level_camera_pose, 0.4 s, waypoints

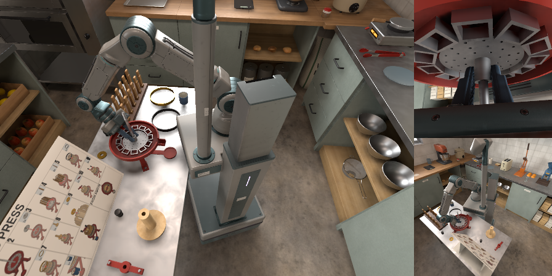R -315 728 557, 63 74 -24, 35 0 94, 20. Base. Camera 840, 1 80 61, 100 -1 0
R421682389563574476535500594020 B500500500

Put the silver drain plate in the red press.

R421682389563574477534500594040
